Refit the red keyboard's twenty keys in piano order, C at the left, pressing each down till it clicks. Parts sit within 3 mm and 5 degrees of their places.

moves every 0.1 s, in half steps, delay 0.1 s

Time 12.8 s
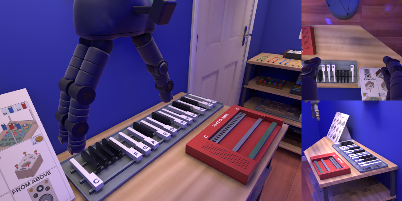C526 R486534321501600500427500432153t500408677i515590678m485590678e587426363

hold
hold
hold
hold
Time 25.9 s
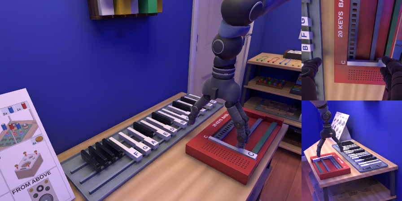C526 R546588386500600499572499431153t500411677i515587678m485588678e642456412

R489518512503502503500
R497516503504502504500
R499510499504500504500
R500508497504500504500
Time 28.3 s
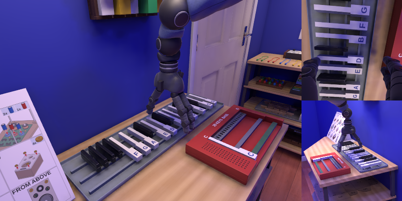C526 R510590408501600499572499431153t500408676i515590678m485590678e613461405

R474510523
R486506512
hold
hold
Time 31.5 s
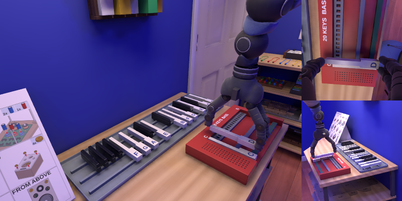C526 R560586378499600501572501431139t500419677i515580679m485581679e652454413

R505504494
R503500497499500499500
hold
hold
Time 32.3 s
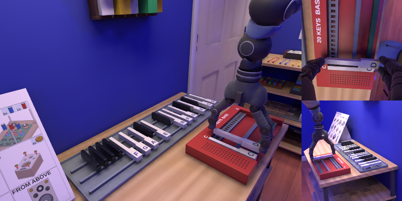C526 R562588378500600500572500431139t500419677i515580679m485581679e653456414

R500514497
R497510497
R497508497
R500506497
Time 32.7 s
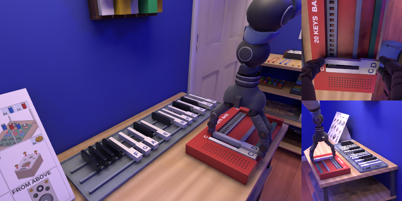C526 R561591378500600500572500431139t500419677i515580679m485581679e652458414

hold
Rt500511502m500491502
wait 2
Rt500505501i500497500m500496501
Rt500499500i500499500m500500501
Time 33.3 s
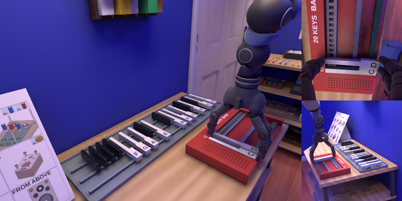C526 R561592378500600500572500431139t500419677i515580679m485581679e652458415

Rt500498500i500501500m500502500
Rt500497500i500503500m500503500
Rt500497501i500504501m500504500
Rt500495500i500504500m500504500
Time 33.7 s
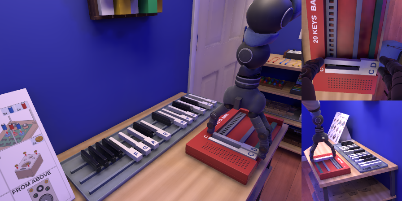C526 R561592378500600500572500431143t500417677i515582679m485583679e652458415

Rt500494500i500503500
Rt500495499
R500490497t500497499i500502499
R500472497e508484494
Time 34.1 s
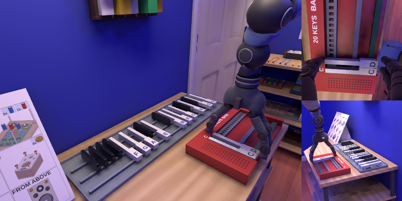C526 R562592378500600500572500431153t500410677i515586679m485587679e652458415

R488466513t500500499
R465476541t500501500i500501500m500501499
R448492564500502500500
R441502574e470510500
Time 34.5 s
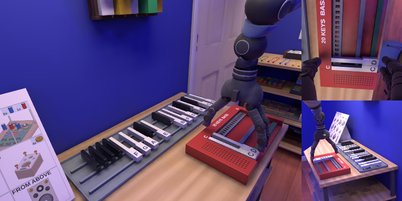C526 R559587381500600500572500431153t500410676i515587678m485587679e652456413

R452508559e470508500
R473514533
R489518512
R497516503504500504500
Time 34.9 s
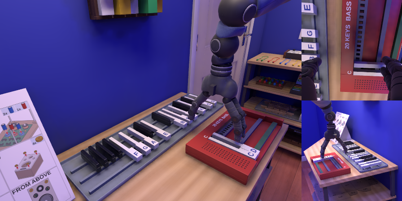C526 R549589394500600499572499430153t500410676i515588678m485588678e646457413

R499510499504500504500
R500508497504500504500m500498501
R500510497
hold
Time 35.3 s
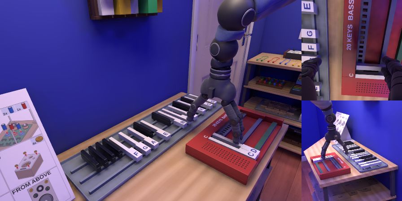C526 R548592395499600500572501431153t500410676i515588678m485590677e646459414

Rm500496502
hold
Rm500495502
R501496496t500498500i500503500m500498503
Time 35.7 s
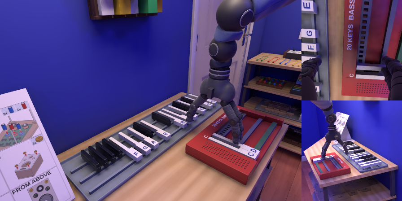C526 R548592395500600499572500431153t500410676i515588678m485590677e645459414

R501476496504500501500
R488468495501500499500
R466474496m500500501
R442488499m500501499
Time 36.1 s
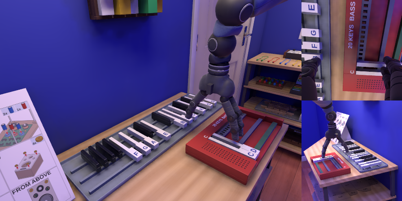C526 R546588395500600499572499431153t500408676i515591678m485589680e645457413

R422494500501502501500e431500484
R411494497
R408494498m500501499
R409498499
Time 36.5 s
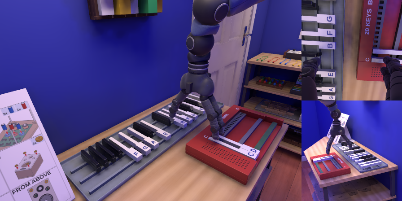C526 R530587395501600500572499430153t500408676i515591678m485590679e631457410

R407500502
R410504510
R413514524501502501500e424522474
R429520533
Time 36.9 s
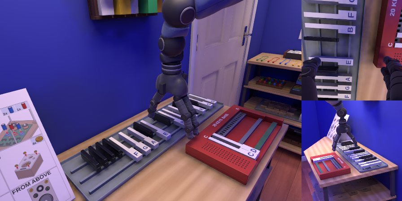C526 R510588397501600499571499430153t500408676i515591678m485590678e614460405

R445520537
R463518532
R477512522
R488504511
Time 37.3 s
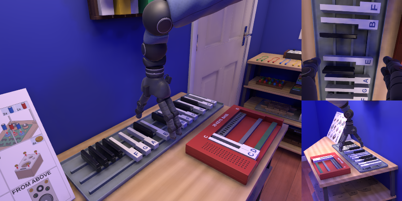C526 R499593405501600499571499430153t500408676i515591678m485590678e602464401

R496500502
hold
hold
R501510499t500509500i500491500m500492500
R500520497t500513500i500488500m500488500
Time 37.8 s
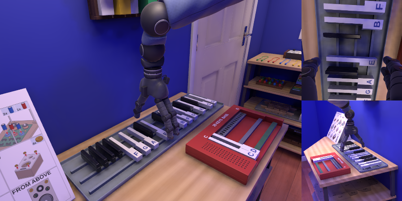C526 R498593406500600500571500430153t500408676i515591678m485590678e601466401

R500516497t500511500i500489500m500489500
Rt500501501i500501500m500501500
Rt500503503i500500502m500498502
Rt500508503i500496502m500495502
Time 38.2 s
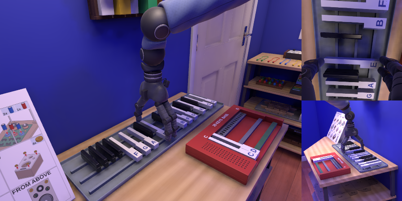C526 R498596406500600500571500429141t500417676i515581678m485581678e600467401

Rt500509502i500494502m500493502
R500496497t500509501i500493501m500493501
R500486497m500492502
R503474494t500509502
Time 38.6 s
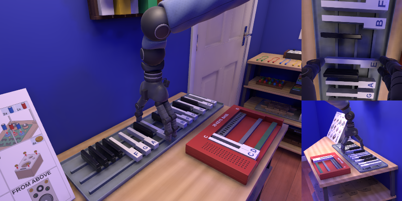C526 R498596406500600500571500429140t500419678i515581679m485581679e600467401

R517466481t500510502
R536464466i500493501
R560462452e547470513
R578462446e565466518
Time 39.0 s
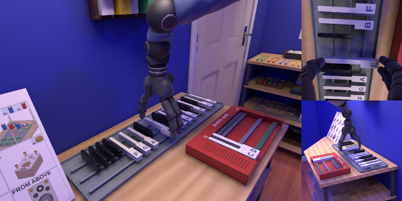C526 R503590401500600500571500429139t500419677i515580679m485581679e605463402

R592472451e575476525
R603484461e585484528
R606494469e585492528
R608498470e586496527
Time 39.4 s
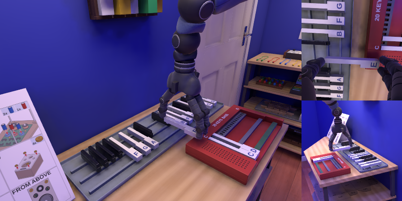C526 R523585392499600501571501429139t500419677i515580679m485581679e622456407

R608498470e588500525
R609498472e589500521
R609498472e590500519
R606498472e587504517
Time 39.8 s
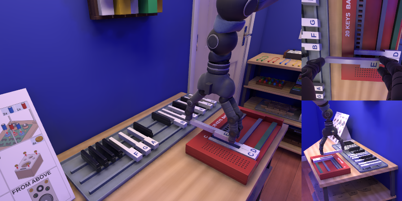C526 R547585386499600501571501430139t500419677i515580679m485581679e641455411

R588500477e573506512
R568504481e556510510
R540506488e533510508
R521506492e516508506
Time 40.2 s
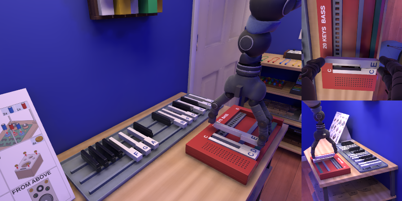C526 R564586382499600500571501430139t500419677i515580679m485581679e657455414

R508504497
R503500497
hold
hold
R501502499499500501500
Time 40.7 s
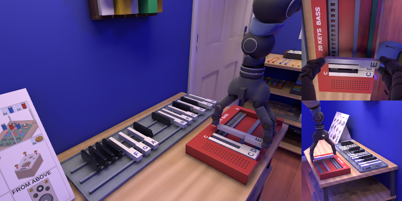C526 R566587382500600500571500429139t500419677i515580679m485581679e659456414

R501508499496500504500
R501512499
R500514497
R497514497
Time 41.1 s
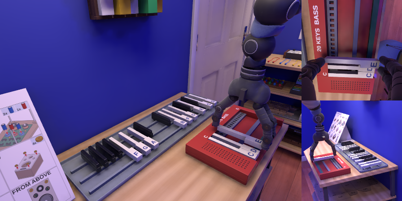C526 R566589382498600498571500429139t500419677i515580679m485581679e661458415

R497510497
R498508496
R500506497
hold
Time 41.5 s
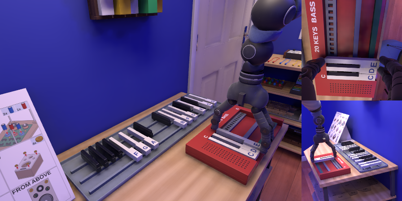C526 R565592382498600498571500429139t500419677i515580679m485581679e660460416

hold
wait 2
Rt500507502i500494502m500495501
Rt500502500i500498500m500498500
Rt500499500i500501500m500501500
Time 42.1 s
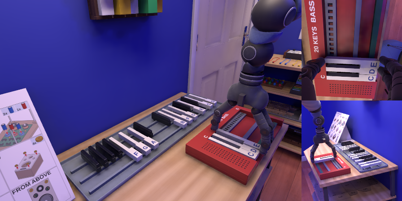C526 R565592382498600498571501430139t500419677i515581679m485581679e660460416

Rt500498500i500502500m500502500
R500498497t500497500i500504500m500504500
Rt500496500i500504500m500504500
Rt500494500i500504500
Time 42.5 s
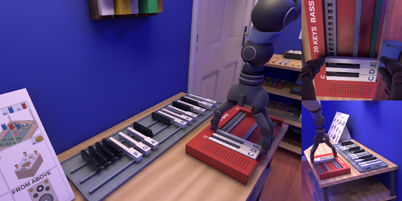C526 R565592382498600498571500429144t500417677i515583678m485584678e660460416

Rt500494499
Rt500495499
Rm500501500
R500494497
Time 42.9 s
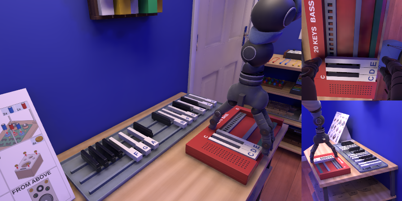C526 R565592382498600498571500429153t500410677i515587678m485587678e660461416

R500480497t500501500
R496466502t500502501
R479470527501498499500e491482492
R458484556504498496500t500501500e467486492
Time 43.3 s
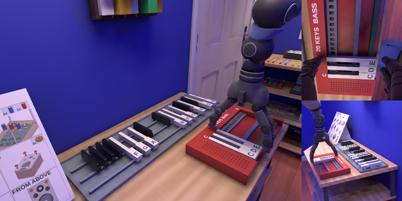C526 R565589382498600498571500429153t500410676i515587678m485588678e661459416

R447498573e460500496
R448504572e465510500
R467512548
R486518522
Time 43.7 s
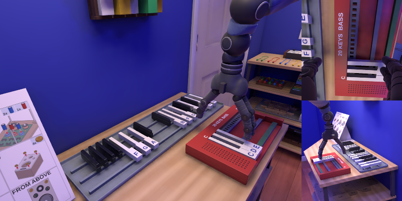C526 R556588396500600499572499430153t500411676i515587678m485588678e654457414

R495518506503500503500
R497512500504500504500
R499508499504500504500
R500510497504500504500m500498500
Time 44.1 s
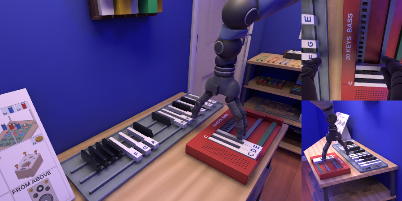C526 R553591400499600500572500430153t500411676i515587678m485589678e652460415

R500510497
Rm500496501
hold
Rm500495502
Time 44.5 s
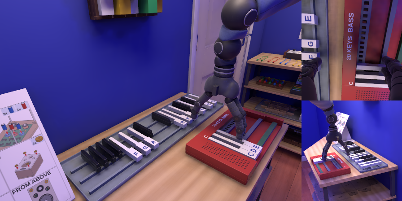C526 R553592400499600500572500431153t500411676i515587678m485591676e652460415

R501502496t500497500i500503500m500497503
R501486496504500501500
R497470494501500499500m500497503
R475470486m500499501
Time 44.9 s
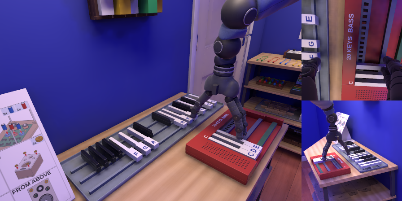C526 R553590400500600500572500431153t500408676i515590678m485589679e651460415

R451480474m500501500e451490488
R423490463m500502499e423494484
R404492457e407500481
R400496453500498500500e403504477
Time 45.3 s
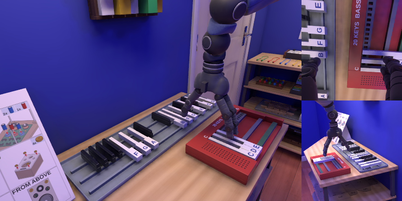C526 R541587395500600500572500431153t500408676i515590678m485589679e641457412

R397496453e402506474
R397496453e402512471
R400498453501498501500e406510467
R400498453e407512462
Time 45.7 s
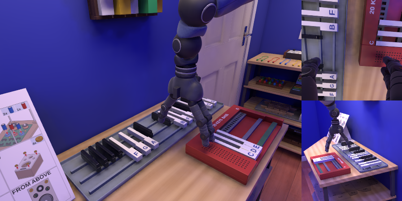C526 R519587385501600500573499431153t500408676i515590678m485590678e620457406

R397496453e407514459
R397498453e407518457
R399498457500498503500e413516453
R398506473
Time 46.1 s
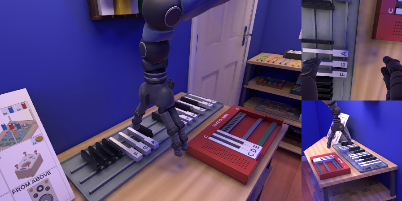C526 R497587376501600500573499432153t500408676i515590678m485590678e599459397

R399512492
R416520516
R438520533
R463518532
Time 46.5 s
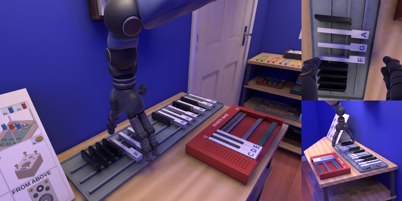C526 R477590376501600499574499433153t500408676i515590678m485590678e582465387

R480510522
R491504510
hold
hold
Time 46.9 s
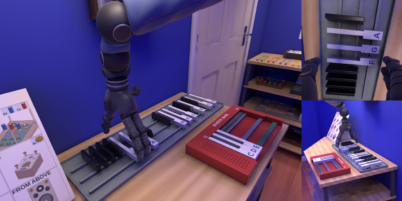C526 R473593381500600500574500433153t500408676i515590678m485590678e578468385

hold
R501512496500498500500t500505500i500496500m500496500
R500524494t500513500i500488500m500488500
R500520494t500512500
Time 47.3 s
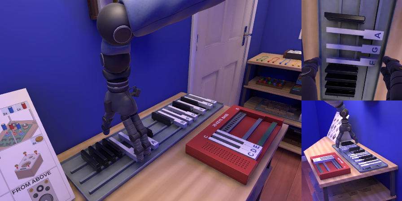C526 R473595380500600499574500433153t500411677i515587679m485587679e577469385

R500504497t500501501i500501500m500501500
Rt500502502i500500501m500500501
Rt500507503i500496502m500496502
R500496497t500511502i500491502m500491502
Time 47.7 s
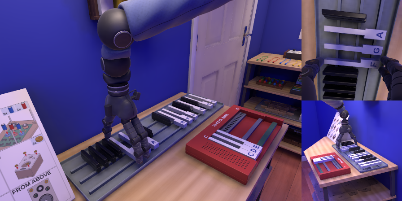C526 R473596380500600500574500433144t500417678i515583679m485583679e577471385

R500494497
R500484497
R504474496
R516468482m500493501
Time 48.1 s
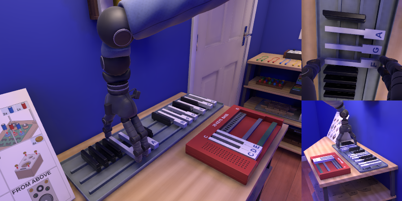C526 R473595380500600500574500433140t500419678i515581679m485581679e577470385

R532468467t500509501i500493501e523472507
R554464458
R574462457
R589472476
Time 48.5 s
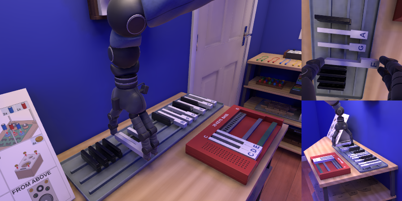C526 R482588374499600500574501433140t500419677i515581679m485581679e583463387

R599484495
R601494510
R603498515e580488543
R600496518500500497500
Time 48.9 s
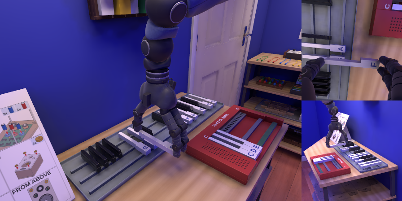C526 R502585373499600500574501433140t500419677i515581679m485581679e600459397

R601496516
R601498516
R600498518
R603498517e591496531
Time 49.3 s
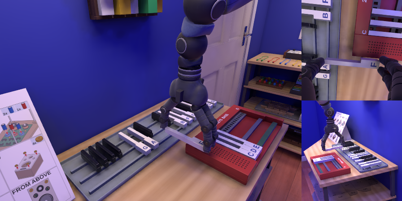C526 R524585377499600500574501433140t500419677i515581679m485581679e619456405

R601498516e592494526
R600496515
R599496516t500510503
R602498519
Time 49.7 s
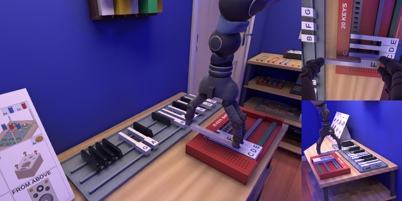C526 R546585381499600500574501433140t500419677i515581679m485581679e639455411

R600498518e599506516
R583500513e581506511
R563504508e561510510
R538506505e537510507
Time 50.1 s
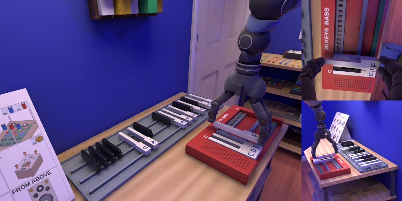C526 R565585385499600500574501433140t500419678i515581679m485581679e659456414

R520506502
R507504498
hold
hold
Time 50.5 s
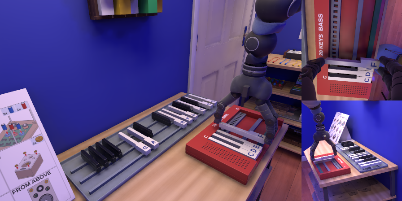C526 R569587385500600500574500433140t500419678i515581679m485581679e664457415

R500496497
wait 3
R498496496
hold
hold
R500498497
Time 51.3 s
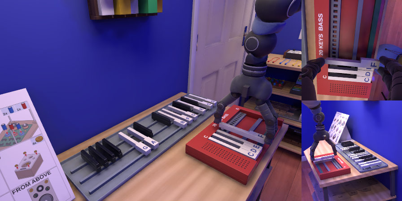C526 R569587385500600500574500433140t500419678i515581679m485581679e664457415

hold
R501500499499500501500
R501506501497500503500
R501510501497500503500
R501514499
R500514497
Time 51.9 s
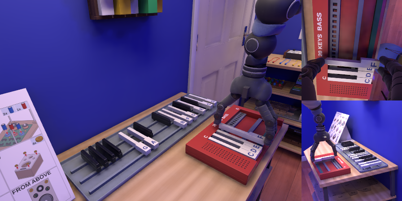C526 R569588386499600498574500433140t500419678i515581679m485581679e666459416

R498512496
R497508497
R498506496
R500502497
